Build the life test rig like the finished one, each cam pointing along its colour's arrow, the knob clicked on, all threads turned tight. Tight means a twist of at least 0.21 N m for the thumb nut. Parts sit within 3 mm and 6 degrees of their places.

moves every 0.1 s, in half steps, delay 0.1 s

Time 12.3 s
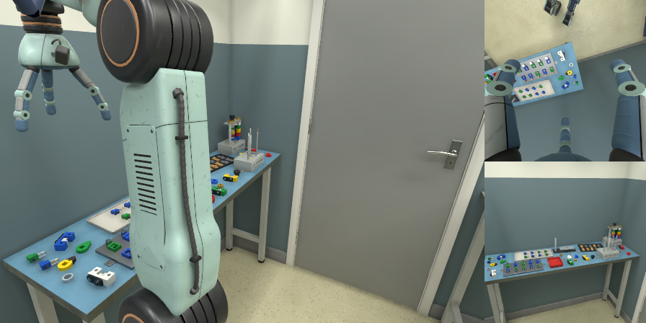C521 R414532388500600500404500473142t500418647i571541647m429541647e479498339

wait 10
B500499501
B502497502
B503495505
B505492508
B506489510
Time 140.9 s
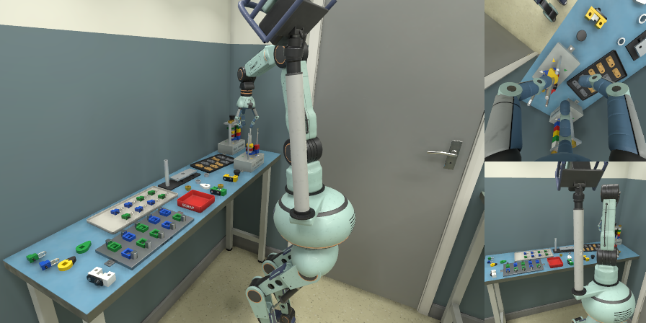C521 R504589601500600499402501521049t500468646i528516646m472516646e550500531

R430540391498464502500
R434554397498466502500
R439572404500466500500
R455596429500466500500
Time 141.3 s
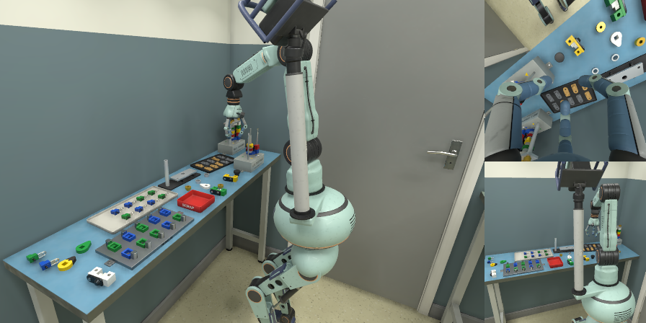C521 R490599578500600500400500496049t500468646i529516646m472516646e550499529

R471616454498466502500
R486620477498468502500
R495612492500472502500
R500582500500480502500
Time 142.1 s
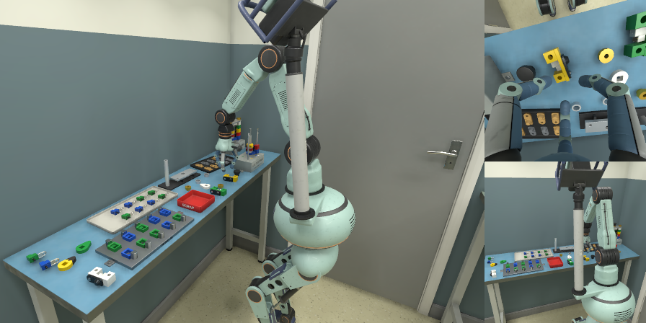C521 R485633569501600500407501464049t500468646i529516646m472516646e532506539

R500506500
hold
hold
hold
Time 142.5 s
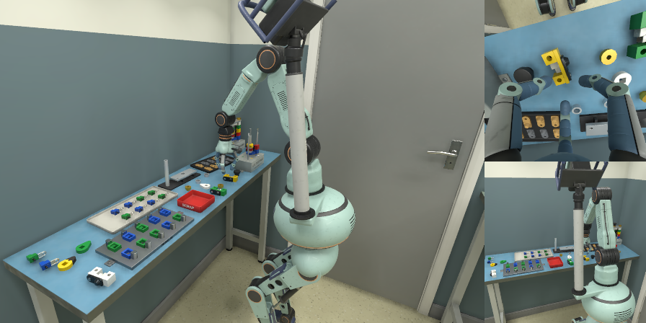C521 R485635569500600500407501464049t500468646i529516646m472516646e532506539

R500506502
R502512502
R504522504
R506532504500498502500
R504534504
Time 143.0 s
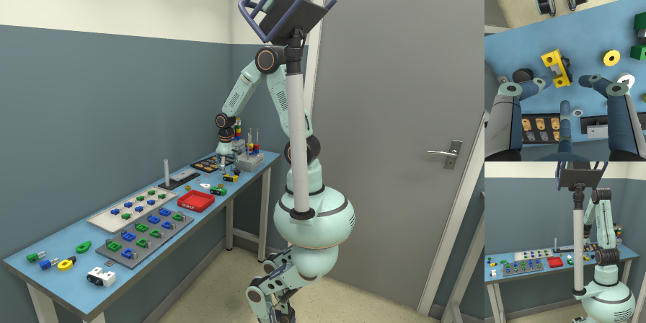C521 R485638570500600500407500464049t500468646i529516646m472516646e529508541

R502532502500500500500t500505500i496498500m504498500
R500524500t500511500i490495500m510495500
R502518500i490495500
Rt500497500i490494500m510494500
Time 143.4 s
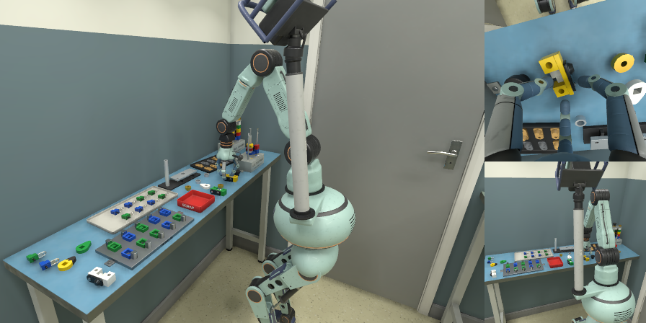C521 R486644570500600500407500464038t500474646i524514646m477513646e526510544

R500502500t500499500i499499500m504497500
Rt500506498i492494496m505497497
Rt500516495i490493494m509495494
Ri489492494m509495494
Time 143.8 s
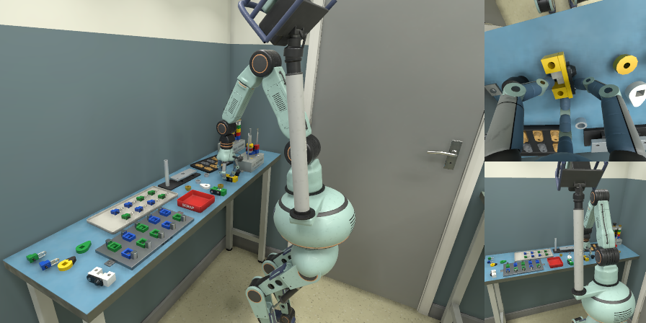C521 R486645570500600500407500464029t500474646i519513646m485509645e526510544

Rt500514495i489490494m508495496
R500498500i489488494m508494496
R500488500
R500472500t500513495i489487493
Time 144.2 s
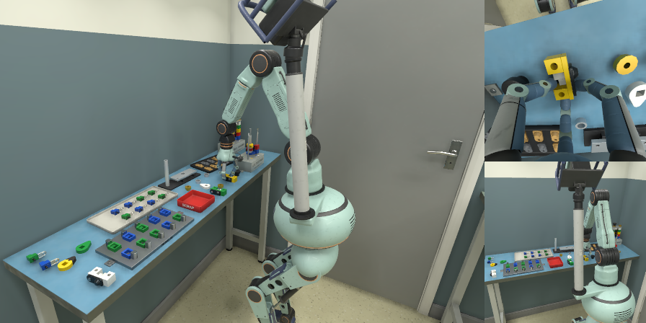C521 R486645570500600500407500464026t500476646i518514646m486509644e526510543

R500446502500502500500m508493495
R502420504t500514494i489487493
R505394510500504500500t500516493i487486491m510493494
R507378518500506500500t500517492i485484490m512492493
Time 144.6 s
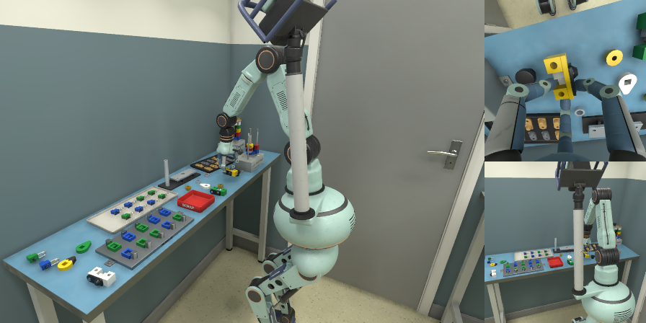C521 R486631571500600500406500465026t500476646i519513646m486508644e537504537

R512370529
R517372543500504498500m511492494
R526384558500506498500t500517493
R534394576500506500500
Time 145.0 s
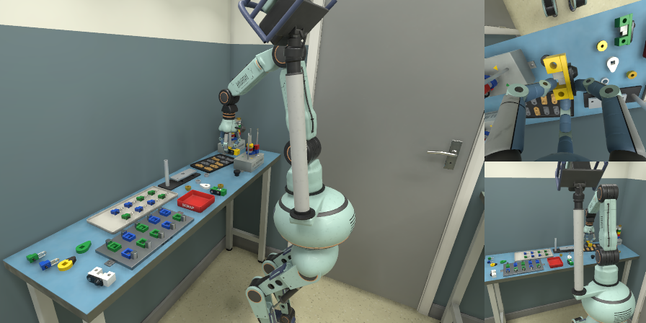C521 R489603578500600500405500468025t500476646i519513646m487508643e549499529

R541418591500506500500
R548434607500506498500i486484491
R551456617500504498500
R555470622500504498500
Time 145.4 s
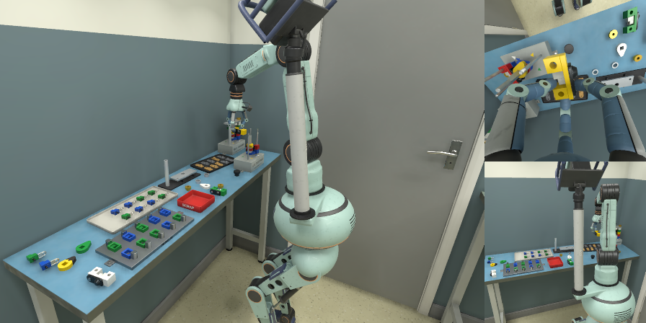C521 R499586598499600500404499472025t500476646i519512646m487508644e548500533

R557478622500506498500i486483490m509491494
R555482620502506498500
R546492603502504498500
R538500583502504500500
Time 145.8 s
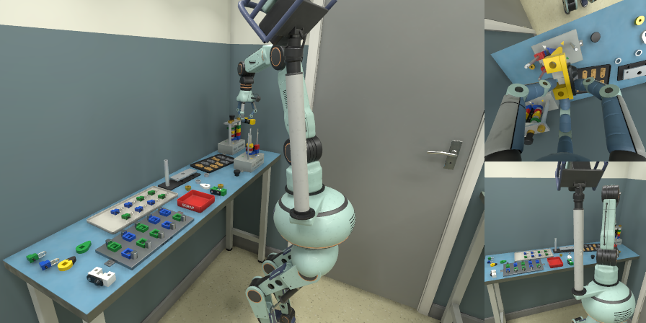C521 R510581624500600499403500476025t500476647i519512646m487507643e544504547

R524516550
R510528521
R502526506
R500520502t500518492i487483491m509492495
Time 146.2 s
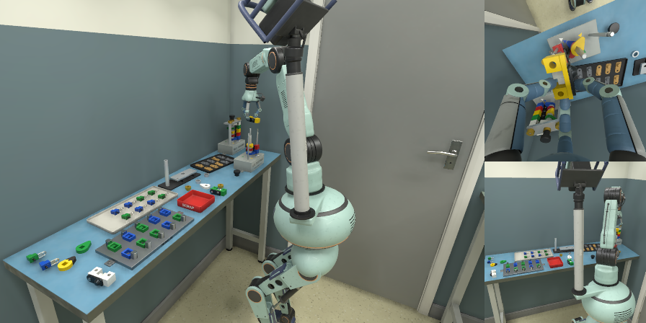C521 R514585633500600500403499477025t500476647i519512646m487507643e543507553

R500512500
R500506500
R500502500
hold
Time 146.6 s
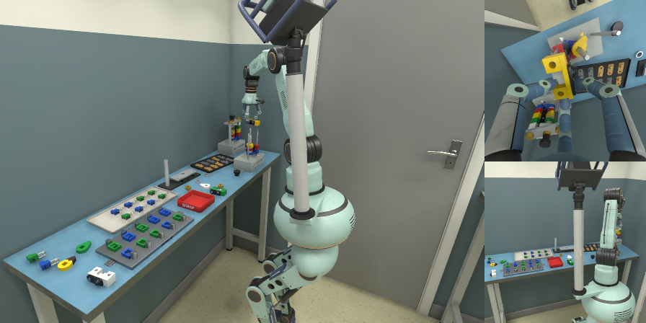C521 R514587633500600500403500477025t500476647i519511646m487507644e543507553

hold
R500506498498486494500
R500512498495474488500
R500520500493480492500t500519491i488483491m507492495
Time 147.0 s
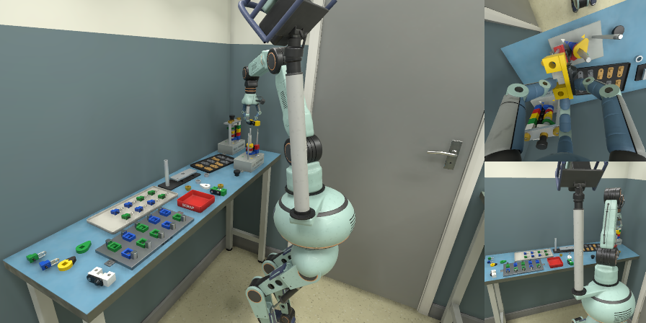C521 R515588633504600498405503468025t500476647i519511646m487507644e542508555

R500524502494492500500
R502524502496500502500
R502524500498500500500
R498522500500498500500
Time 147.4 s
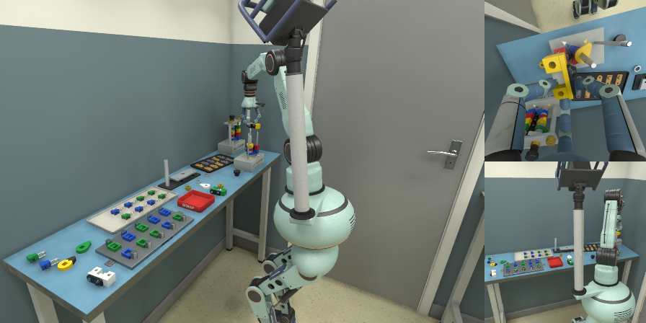C521 R515594633504600495407502465025t500476647i519511646m487507644e541509557

R496520500500496500500
R498520500502498500500
R500520500504500498500
R500512500
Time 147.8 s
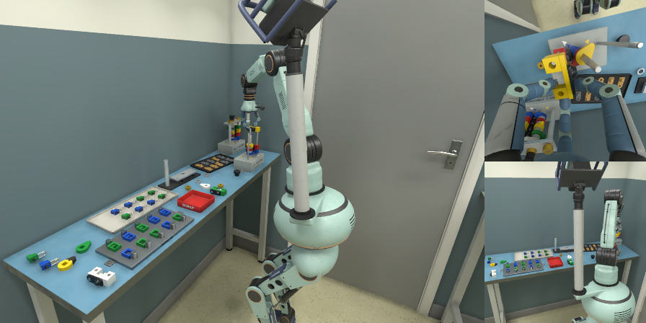C521 R514598633505600497407503463025t500476646i519511646m487507644e541509558

hold
hold
R500506500504502500500i489482492m506492496
R500512498506502498500
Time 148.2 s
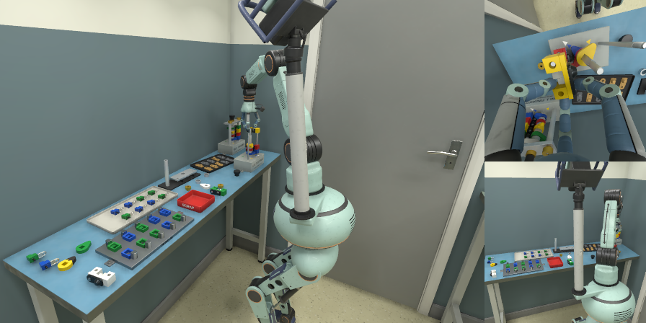C521 R515599633505600498407504464025t500476646i519511646m487507644e541509557

R500524498
R500532498
R500538500
R500534500
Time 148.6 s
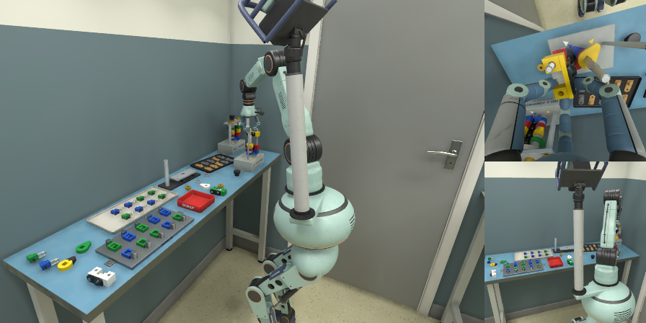C521 R515605633506600500407506464026t500475646i520511646m487507644e540510558

R500526500
R500516500
hold
hold
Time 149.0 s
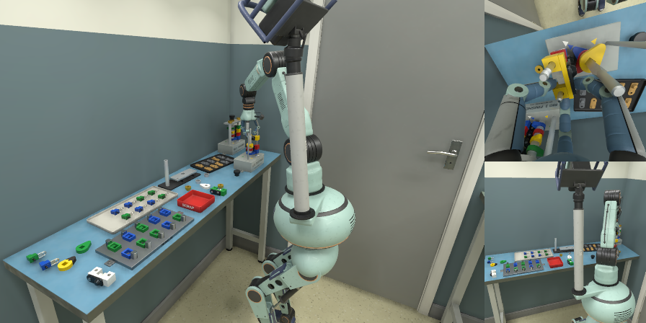C521 R515609633506600500407506464026t500475646i520511646m487507644e539511560

hold
Rt500510496i493492496m502496498
R500498500t500501500i499500500m501500500
Rt500498500i502501500m498501500
R500496500t500496500i504501500m496502500
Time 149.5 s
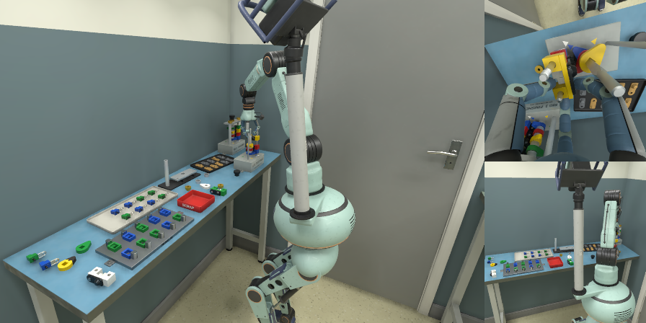C521 R515609633506600500407506464028t500474647i521512646m486508644e539511559

R500494500t500496500i504501500m496502500
R500494500
R500488500t500499500i502501500m494504501
R500476500i502501500m493504502
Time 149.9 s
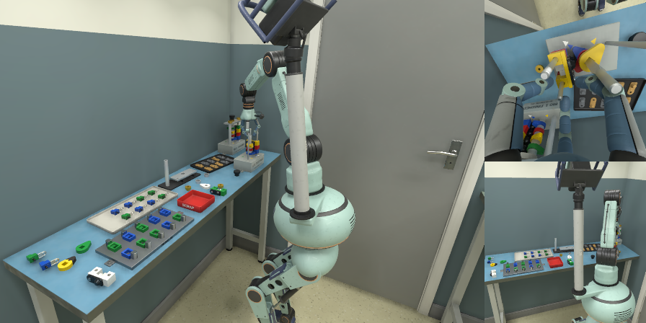C521 R514607633506600500407506464036t500470647i524513646m482510644e539510559

R500452500i501501500m494504502
R500432500m496503502
R500422500m497502501
R500426500
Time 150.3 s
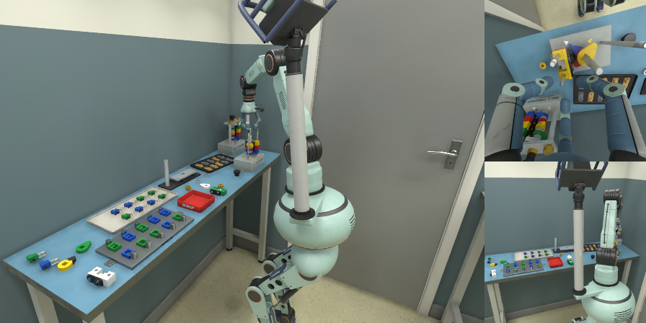C521 R515594633506600500407506464042t500470647i525514646m476514646e541508555

R500444500500502500500
R500468500
R500486502
hold
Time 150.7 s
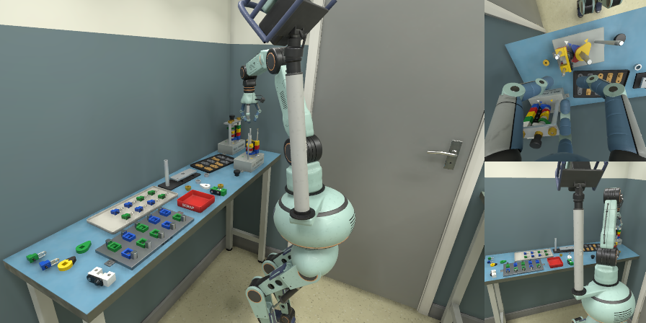C521 R515586633506600500406506465043t500470647i525514646m474515647e542507554

R500500500
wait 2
B500503500
B500508500
B500515500
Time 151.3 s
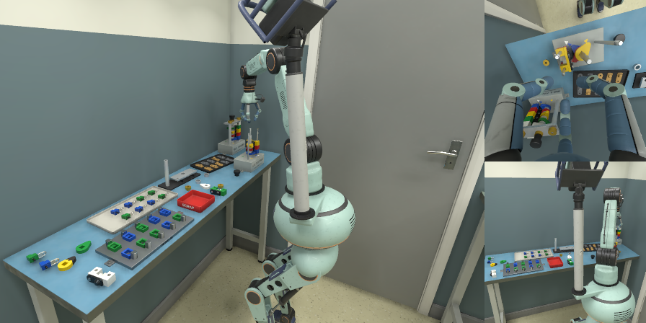C521 R514586632506600500406505465043t500470647i525514646m474515647e541507552

B500521501
B500526501
B500529501
B499532501
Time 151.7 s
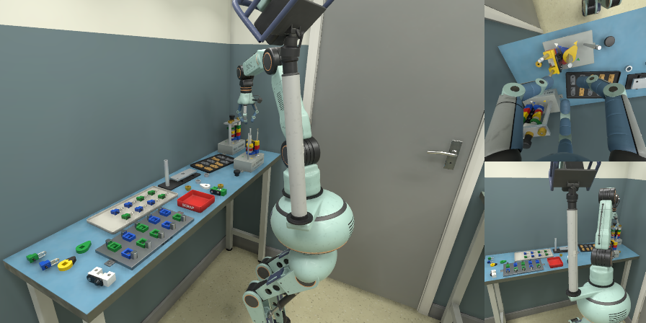C521 R509586622506600500407506465043t500470647i525514646m474515647e537507543

B499534501
B500536501
B500535501
B500535501
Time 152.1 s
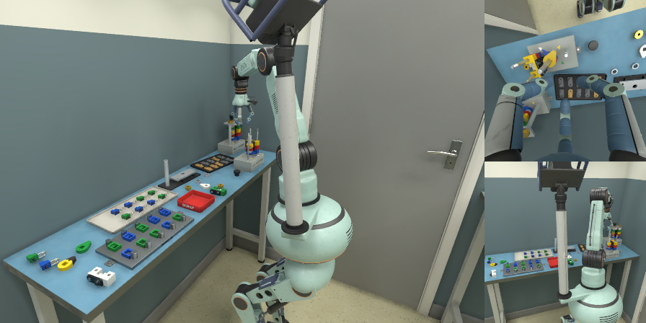C521 R502586608506600500407506465043t500470647i525514646m474515647e530507529

B500532501
B500529501
B499525500
B499520500
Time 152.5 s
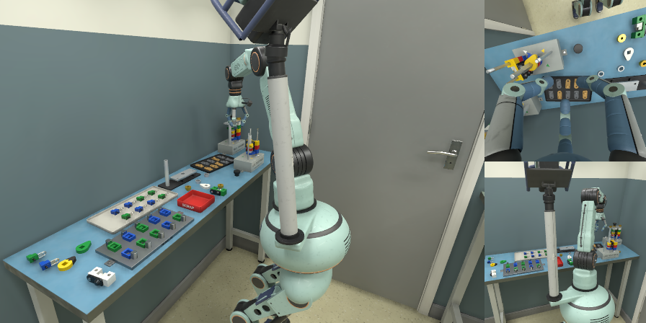C521 R496586596506600500407506464043t500470647i525514646m474515647e524507518

B500515500
B500509501
hold
hold
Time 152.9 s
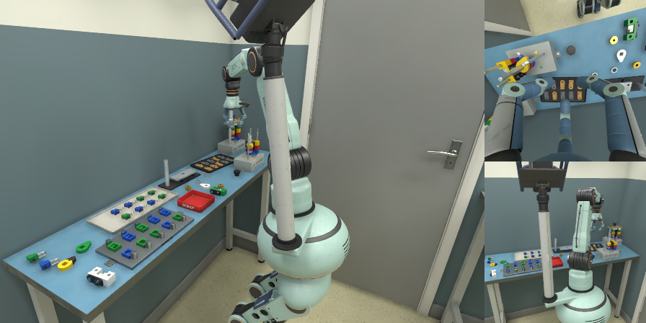C521 R494586592506600500407506464043t500470647i525514646m474515647e522507514

R494508494500502500500t500501500 B500500500
R481520483500504500500
R461536467500510502500
R447552456500514502500
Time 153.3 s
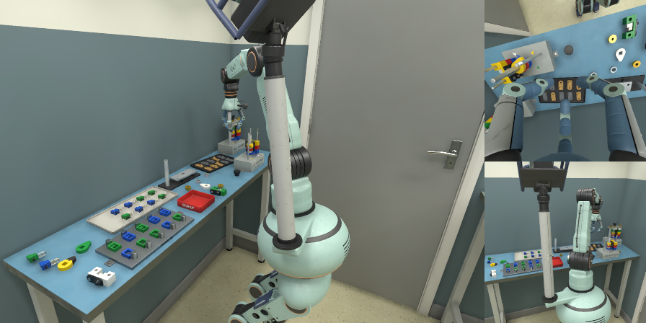C521 R490590589506600500405505468042t500471647i525514646m474515647e521507513

R432566445500518504500
R419580434502520504500
R417582430502520504500
R414584428500522504500
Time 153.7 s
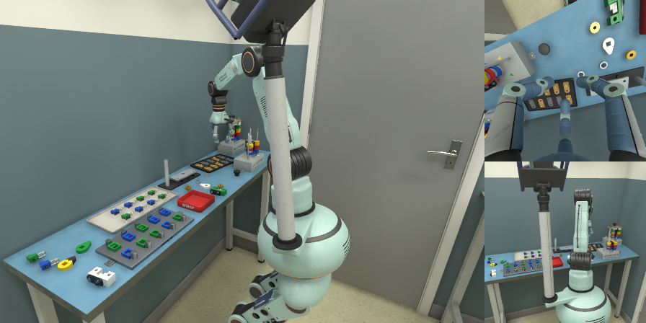C521 R473606575504600501402504482042t500471647i525514646m474515647e516508510

R417584430498522504500
R421584434500522506500
R429580441500520506500
R442572450500516504500
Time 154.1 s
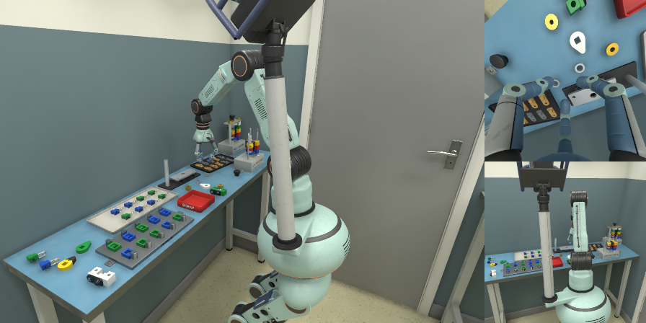C521 R456624561501600500400501498042t500471647i525514646m474515647e507512511

R466558470498512504500m501500500
R485548489498508502500
R498532498500504502500
R500520500
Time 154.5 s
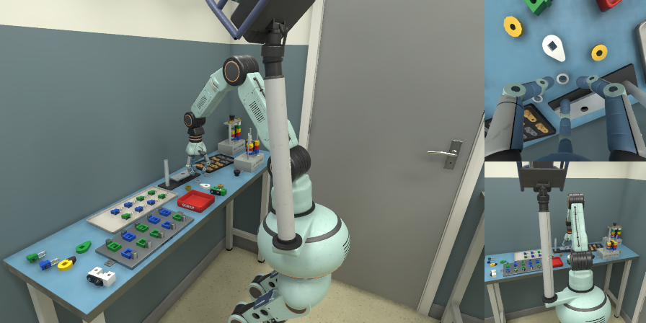C521 R452635557500600500400500504042t500471647i525514646m475515647e501516513

R500512500
R500508500
hold
hold
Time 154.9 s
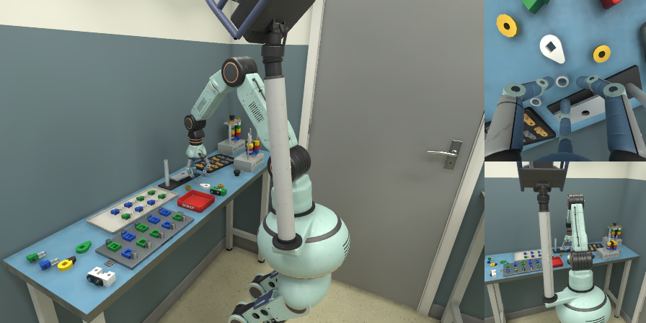C521 R452637557500600500400500504042t500471647i525514646m475515647e501517514

hold
R500504502
R502510504
R504520506
R505528508
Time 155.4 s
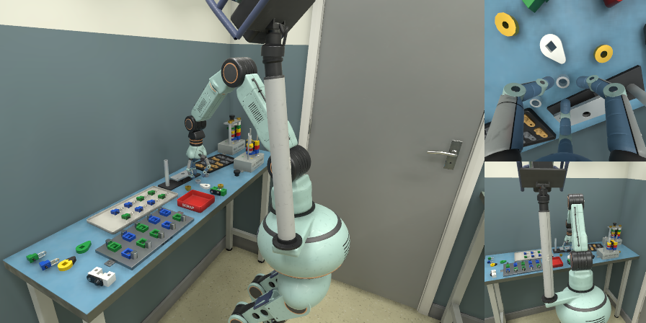C521 R452639558500600500400500504042t500471647i525514646m475515647e500518515

R505530508
R502530504t500507500i495498500m505497500
R502522502t500513500i490495500m510494500
R500514500i490494500m510494500
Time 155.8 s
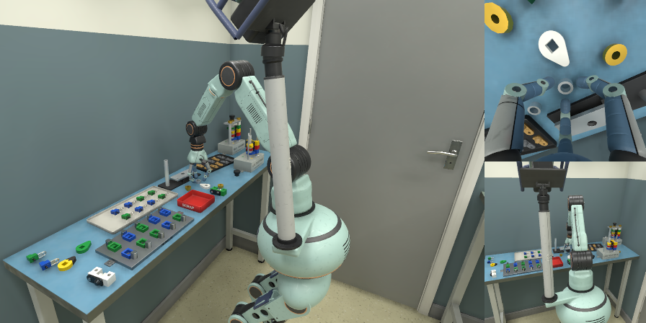C521 R453645559500600500400500504033t500477647i522513647m479513647e497521518

R500506500t500506500i494496500m505497500
Ri500499500
Rt500507497i492496496m508495496
Rt500513493i485492491m516490491
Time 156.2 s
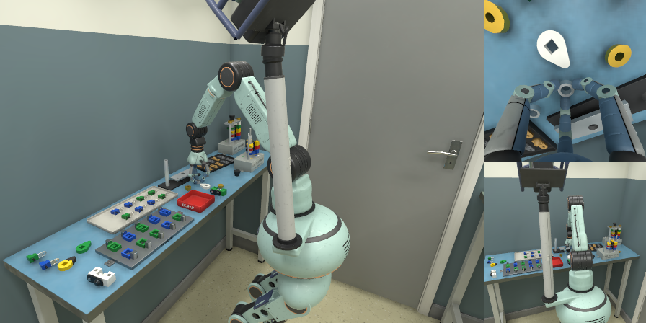C521 R453646559500600500400500504023t500482647i518510647m483510647e497521518

Rt500517491i479488488m521487487
Rm520488488
R500498500i481489489
R500488500
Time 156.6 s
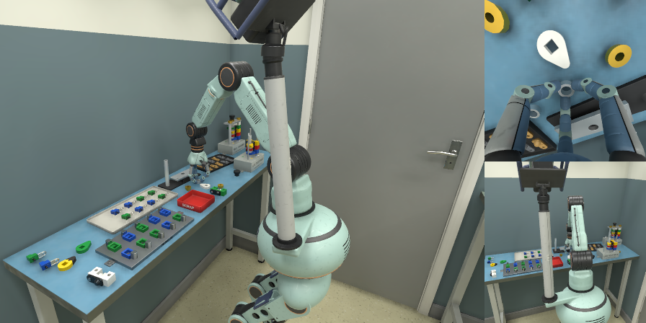C521 R453646559500600500400500504020t500484646i516510646m484510646e497521518

R502472502
R517454515
R532438532500502500500
R552424550500504500500
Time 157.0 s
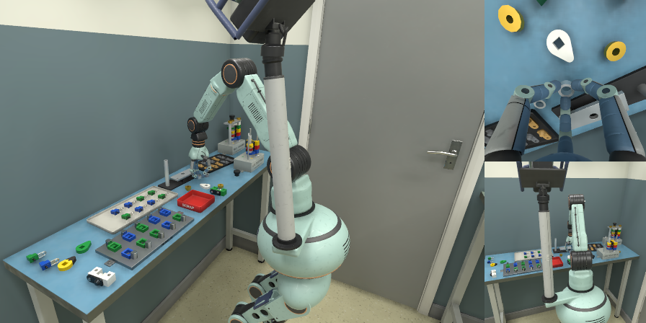C521 R456636562500600500400500505020t500484646i516510646m484510646e502517516

R569416565
R578416572500504498500
R578420572500504498500
R580422576500504498500
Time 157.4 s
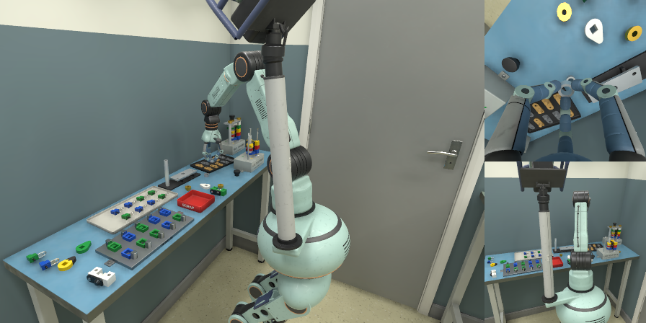C521 R472618577500600500400499508020t500484646i516510646m484510646e513511515

R582424576500504498500
R582422578500504500500
R582422578500504500500
R580426576500504498500
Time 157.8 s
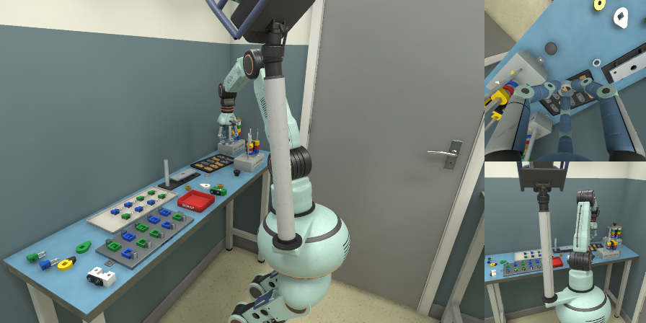C521 R490601594499600500401499511020t500484646i516510646m484510646e520510518

R580428576
R582428576502504498500
R580432574
R569444565500504500500
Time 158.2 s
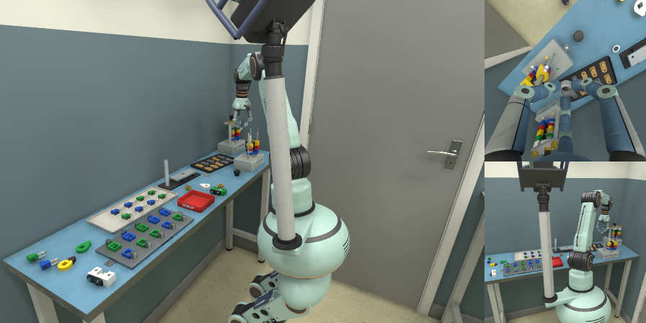C521 R507586610500600500401500513020t500484646i516510646m484510646e525512526

R554462552
R532492532
R515518513
R502524504502502498500
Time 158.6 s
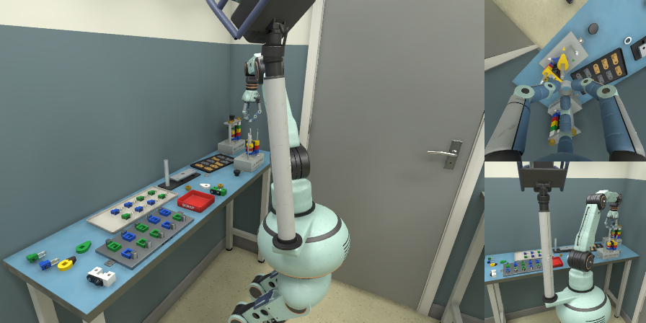C521 R515583617499600499401499514020t500484646i516510646m484510646e528516532

R500518500
R500512500
R500506500
R500504500
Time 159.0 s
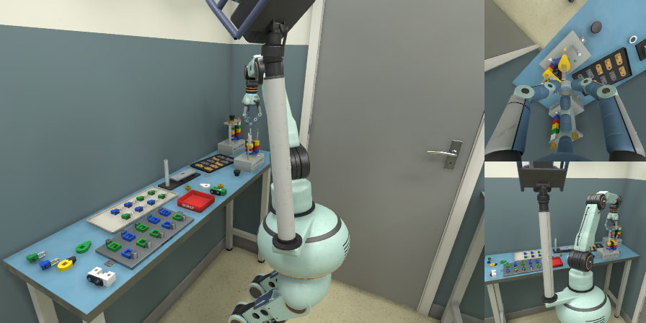C521 R515585617500600500401500515020t500484646i516510646m484510646e528516532

hold
hold
hold
R502508502
R504516502
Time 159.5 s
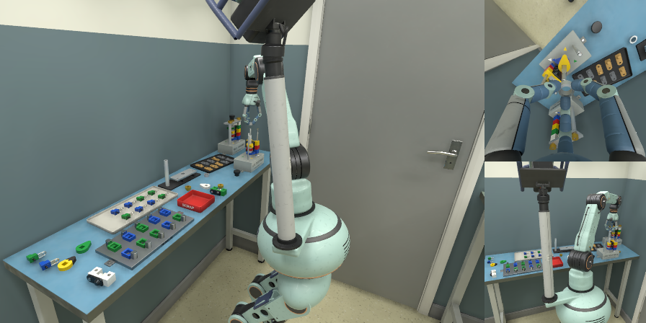C521 R515586618500600500401500515020t500484646i516510646m484510646e528516532

R504522504
R504524502
R502524502
R500524500502500500500
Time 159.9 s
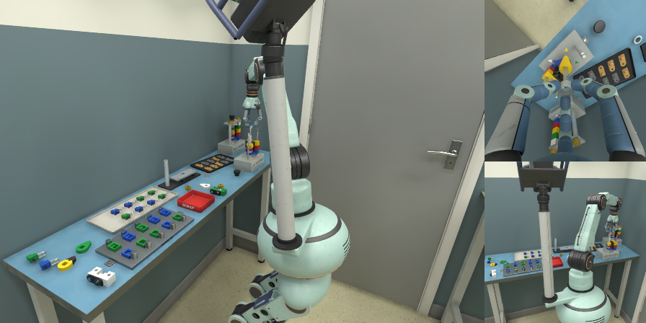C521 R516591618500600500401500515020t500484646i516510646m484510646e528516533

R500530500
R500536500
R500534500
R498528500
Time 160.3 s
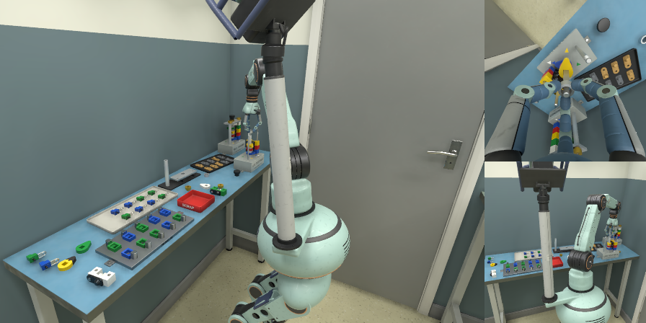C521 R516598618500600501401500515020t500484646i516510646m484510646e527517534

R500528500
R500534498
R500544500
R500550500i480490489m520488487
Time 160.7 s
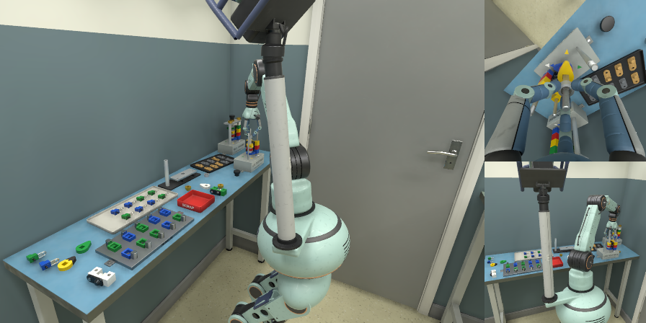C521 R516606618500600501401500515020t500484646i516510646m484510646e527518536

R500540498
R500526498
R500512500
R500504500
